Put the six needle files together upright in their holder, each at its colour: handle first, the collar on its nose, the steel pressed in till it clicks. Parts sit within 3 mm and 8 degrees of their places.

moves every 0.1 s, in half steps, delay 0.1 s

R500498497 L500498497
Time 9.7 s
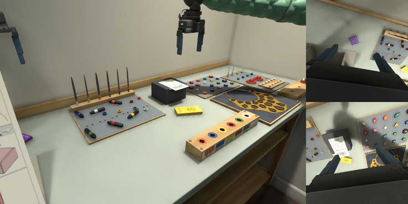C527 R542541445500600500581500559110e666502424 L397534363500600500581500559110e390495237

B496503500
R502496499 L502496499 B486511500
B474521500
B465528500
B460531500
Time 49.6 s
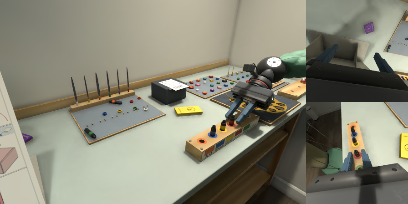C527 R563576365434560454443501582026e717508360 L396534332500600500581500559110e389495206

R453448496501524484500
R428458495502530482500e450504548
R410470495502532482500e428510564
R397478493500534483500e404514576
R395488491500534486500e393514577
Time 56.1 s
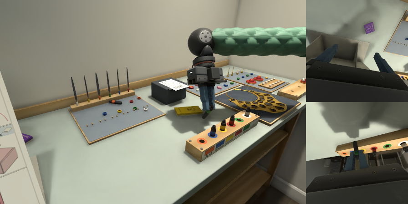C527 R549570369510584446590516541013e668521389 L396534331500600500581500559110e389495206

R600490510470504472500
R587494509473502473500
R568500506476502473500
R547504504478502476500
R523502501487500485500
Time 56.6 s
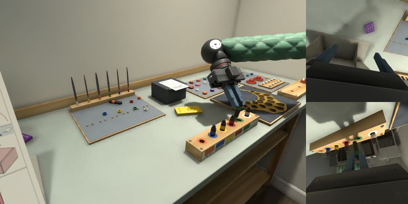C527 R571569371526563427593503535013e680520384 L396534331500600500581500559110e389495206

hold
hold
hold
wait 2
R499496496
hold
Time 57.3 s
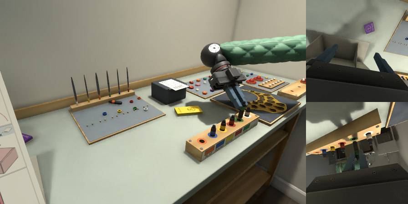C527 R573569371529559424593500536013e680521384 L396534332500600500581500559110e389495206

hold
hold
R500504497
R500510497
R499514498
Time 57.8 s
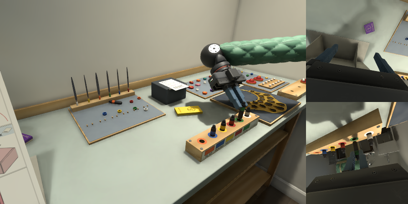C527 R573570371529559425593500536013e680521384 L396534332500600500581500559110e389495206

R499512498
R500514497
R502518499
R502520499
R500518497e485504506
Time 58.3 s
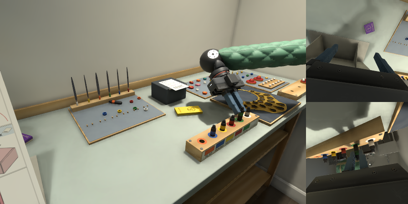C527 R573575371529559424593500536013e679523384 L396534332500600500581500559110e389495206

R500512497
R499506498
hold
hold
R502498499
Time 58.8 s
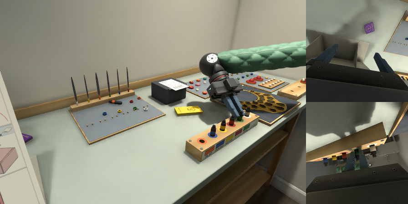C527 R573578371529559424593500536013e679523384 L396534332500600500581500559110e389495206

hold
hold
hold
R500498497502500499513
hold
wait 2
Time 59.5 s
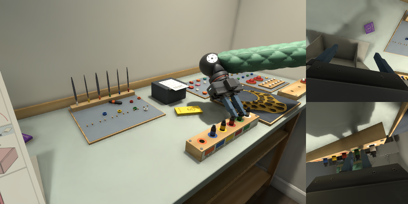C527 R573578371529559425593499536026e679523384 L396534332500600500581500559110e389495206

R499486498501500504500
R496466501504498509500
R482454506509496516500
R464452511513492525500
R445460519514490530500
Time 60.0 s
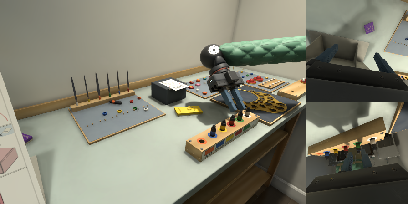C527 R570572372525565428592506538026e679521384 L396534331500600500581500559110e389495206

R428470527516490530500
R416482530516490530500
R410486532518488529500
R406492533518488529500e425506526
R401494534520488528500
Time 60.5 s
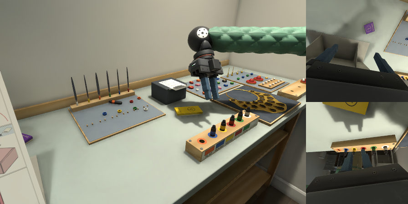C527 R549566381512580441584524550026e669521389 L396534332500600500581500559110e389495206

R400498535521486527500
R402502535521486527500
R399506538521486527500
R402508538522486524500e417510515
R399508538522486524500e416508513
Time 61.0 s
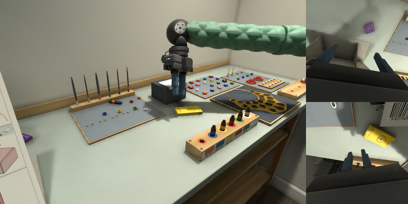C527 R522567391498591458569532565026e650523394 L396534331500600500581500559110e389495206

R402510538523486523500e418510509
R402512538525484521500e419514506
R402512538525484521500e422512504
R402516538527484520500
R405516539527484520500
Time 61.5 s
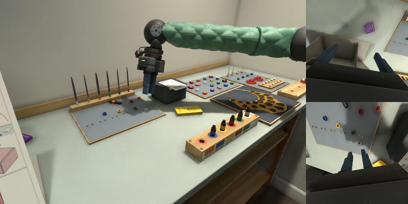C527 R495571401484596476552528580026e631524397 L396534331500600500581500559110e389495206

R406518537528484519500
R412518536530484518500
R418518534529484516500e428508495
R429518531528484515500e439508494
R443518526528486515500e454510494
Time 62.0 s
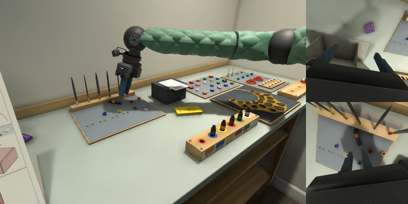C527 R470576411471596497535513593026e613526396 L395534331500600500581500559110e389495205

R460518519526486513500
R479512512521490509500
R495504503
hold
R503498500
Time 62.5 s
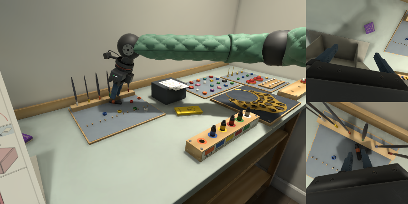C527 R462579415464593510526500596026e608527396 L396534331500600500581500559110e389495206

hold
hold
hold
R506498501
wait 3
R503512500
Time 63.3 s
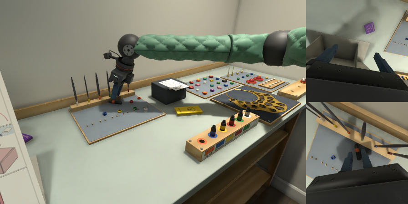C527 R462580415464593510526500596026e608528396 L396534331500600500581500559110e389495205

R503524500
R503528498
R503520498
R503514498
R502506499
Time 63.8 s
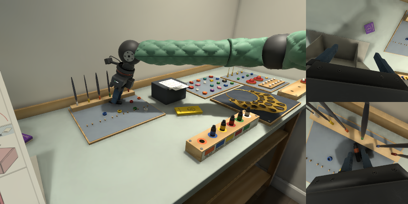C527 R462585415464593510527500596026e608530395 L395534331500600500581500559110e389495206

hold
hold
R503496500500500500482
hold
hold
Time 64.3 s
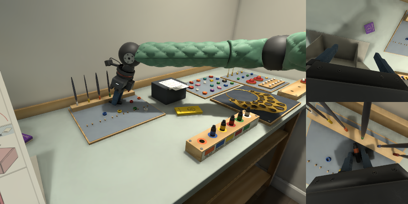C527 R462586415464593510526500596023e608531395 L396534331500600500581500559110e389495205

hold
hold
R503488498
R503480498498498501500
R513478493500488500500
R523482488499476498500
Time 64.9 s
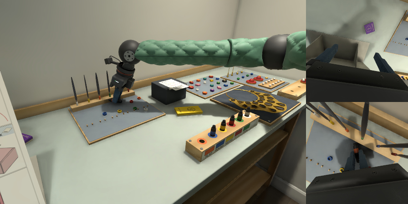C527 R462584415464593509525500597013e608530395 L396534331500600500581500559110e389495206

R534488483499466498500
R541496478499464498500e523502501
R546504475500462500500e527506500
R546504475500462500500e529508499
R538508478498464501500e520512498
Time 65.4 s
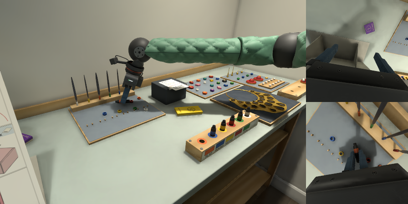C527 R472584410464593498493500600013e617529396 L396534331500600500581500559110e389495206

R530510484500468503500e512516496
R517510490500480503500e500512497
R508508497e493510497
hold
hold
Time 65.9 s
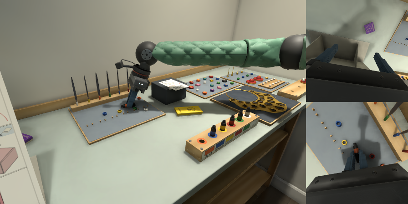C527 R477586407463593490474500597013e623531396 L395534331500600500581500559110e388495205

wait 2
R504498499500500500513
hold
R502498499
hold
R502494499500500497500
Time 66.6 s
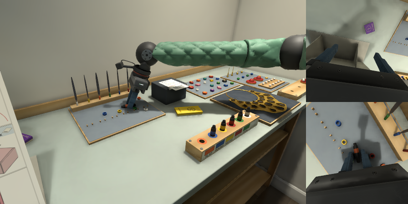C527 R477586407463593490475500597026e623531395 L396534331500600500581500559110e389495205

R506484501503500493500
R508472501503500488500
R510470500505500477500
R510474500508500467500
R506480501510500466500
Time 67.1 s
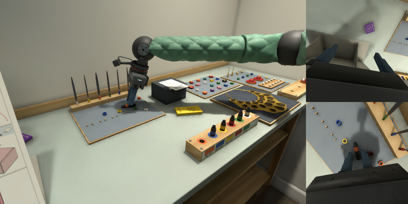C527 R478582407473596493475500597026e619526397 L396534331500600500581500559110e388495205

R503482500510500466500
R499484498509500464500
R499486498509500464500
R496490498510500466500e411472489
R495492496510500466500
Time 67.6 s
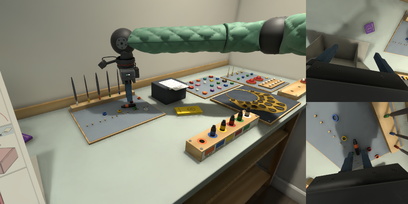C527 R478579407506600501475500597026e602517397 L395534331500600500581500559110e389495206

R494496495509500464500
R492498496509500464500
R493500497510500466500e405474474
R495500496510500466500e403456471
R499498498510500466500e401460468
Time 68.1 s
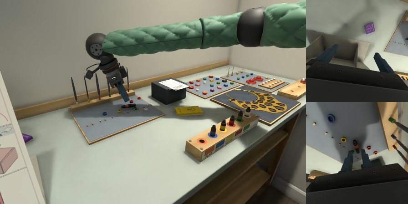C527 R476579406538592509475501597026e581509393 L395534331500600500581500559110e389495206

R502498499510500469500e414472466
R503498500505500479500
R503496500
hold
hold
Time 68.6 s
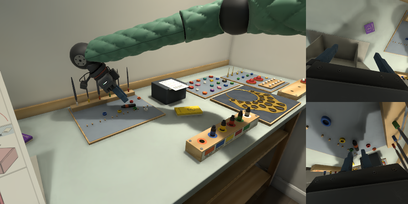C527 R475579406557581514475501597026e567501388 L395534331500600500581500558110e389494206

hold
hold
R500496497
R500496497
hold
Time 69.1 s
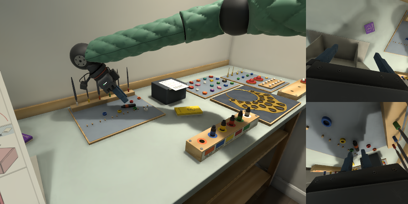C527 R475579406557581514475501597026e567501388 L395534331500600500581500559110e388494205

hold
R504514499503498500500e480504490
R504528499e471498486
R504528499e470494485
R504520499e471498486
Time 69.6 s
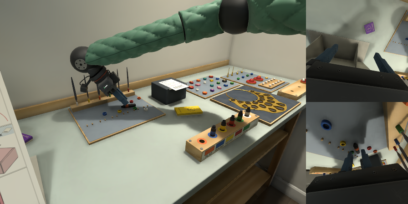C527 R475582406557581516474499597026e565500387 L396534331500600500581500559110e388494206

R503514498e474502487
R502506499e475506489 Le500508514
hold
hold
hold
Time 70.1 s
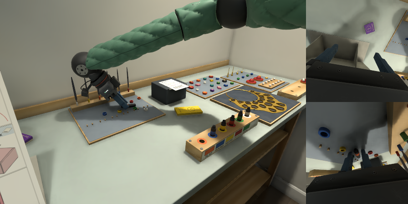C527 R475586406557581516474499597026e563496386 L396534331500600500581500559110e388494205

R503498498500500500483
hold
hold
R503496500
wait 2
R503490498496498501490
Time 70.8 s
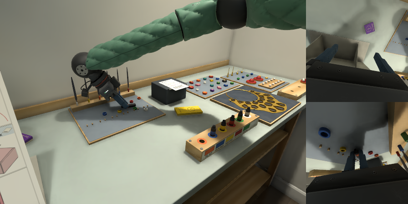C527 R475586406557581516474499597013e563496386 L395534331500600500581500559110e388494205

R507480493486494500500
R514474485477490502500
R523478477471488504500
R531482471466486504500
R537482466465484506500e532512514
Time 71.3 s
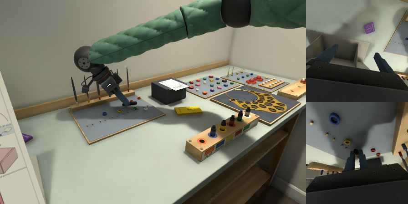C527 R477582403555583507468514594013e568496389 L396534331500600500581500559110e389494206

R539482462466484507500e538510515
R541482458467484509500e538518515
R543484457467484509500e542524514
R546484457467484509500e544522513
R549484455465484510500e551524513
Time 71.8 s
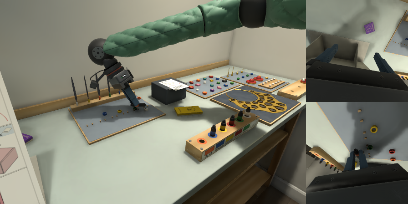C527 R487578393549586489452538579013e583497394 L396534331500600500581500559110e389494205

R548484454467486512500e553526512
R548486454468484513500e551526510
R550486452469484515500e553528509
R548484454468484518500e555528508
R548486454468484518500e551530506
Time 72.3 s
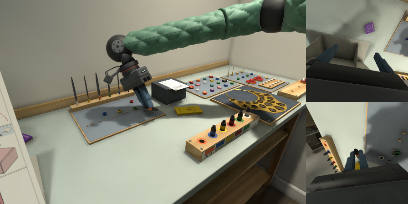C527 R500575381542585470436552557013e601501398 L396534331500600500581500559110e388494205

R550486452468484518500e557532504
R548488454471486518500e553534502
R548488454472486520500e554528501
R550488452471486521500
R548486454472486523500
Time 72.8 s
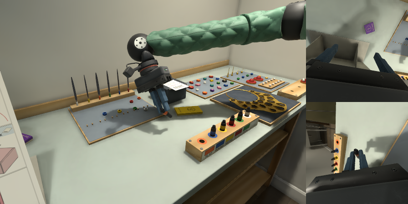C527 R512572368533581452420551532013e620507399 L396534331500600500581500559110e388494205

R546488455473486524500
R547490456473486524500
R546492457475488523500e553528492
R543492457476488525500
R541492458475488527500
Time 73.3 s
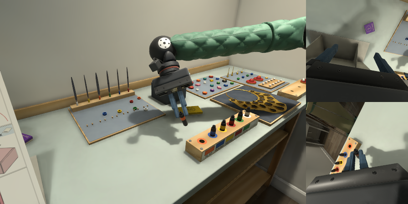C527 R524569356523574437408537509013e638515397 L396534331500600500581500559110e388494205

R539494462476490529500
R536496464476490529500
R531498471478490531500e541528485
R521504478479490530500e532530487
R513504484485494523500e520524490
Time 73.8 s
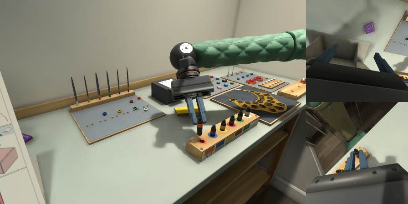C527 R534569346512563424401511494013e654522393 L396534331500600500581500559110e389494205

R507502493
hold
R502496499500500500500
hold
R500500497
R499506498499498498500
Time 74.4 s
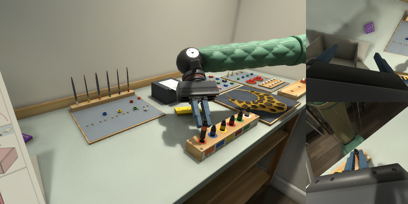C527 R536569344507559420400500491013e658524392 L396534331500600500581500559110e389494206

R499512498
R500514500
R502514499
R503516498
R502518499
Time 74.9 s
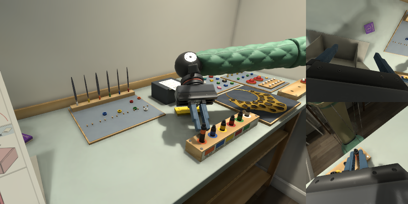C527 R535573344509558419401501490013e656526392 L396534331500600500581500559110e389494206

R502518499
R502516499
R502512499
R502506499
hold
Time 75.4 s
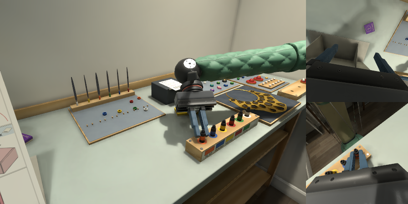C527 R535578344509558419401501490013e656529391 L396534331500600500581500559110e389494206

hold
hold
R502498499502500499513
hold
hold
hold
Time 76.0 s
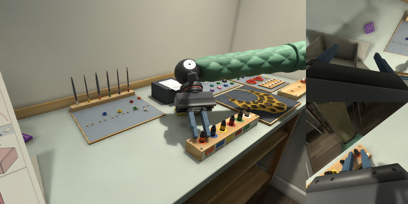C527 R535578344509559420401501490026e656529391 L396534331500600500581500559110e389494206

R500490503502500503500
R496478508507498507500
R483474522517496510500e480480510
R465478537524492513500e462476515
R447486550529490516500e446480517
